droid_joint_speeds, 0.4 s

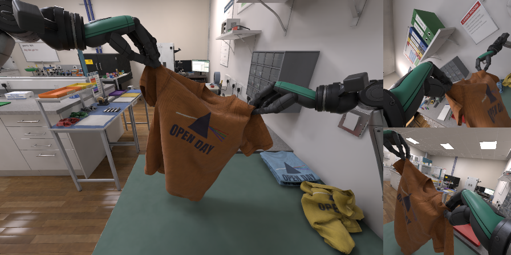R joints 42 31 4 108 77 -77 5, 520 -179 1267, 23 66 -72, 76 34 56, 0, tips 15 48 121, 20 61 126, 3 56 124, -12 52 122, -28 54 109. L joints 79 49 -36 102 101 -54 -9, 505 88 1397, 37 -59 -72, -38 61 -70, 0, tips 14 -45 123, 21 -50 125, 3 -52 126, -13 -47 122, -27 -49 110. Torso joints 334. Base. Head 0 24. Camera 113 0 1422, 89 0 -45, 0 -100 0

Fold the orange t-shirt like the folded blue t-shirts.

[0.29, 0.05, -0.27, 0.14, -0.61, 0.15, 0.29, 1.00, 0.000, 0.000, 0.000, 0.000, 0.000, 0.000, 0.000, 0.000, 0.000, 0.000, 0.000, 0.000, 0.000, 0.000, 0.000, 0.04, 0.21, -0.14, 0.22, -0.69, 0.20, 0.68, 1.00, 0.000, 0.000, 0.000, 0.000, 0.000, 0.000, 0.000, 0.000, 0.000, 0.000, 0.000, 0.000, 0.000, 0.000, 0.000, 0.000, 0.000, 0.000, 0.000, 0.00, 0.00]
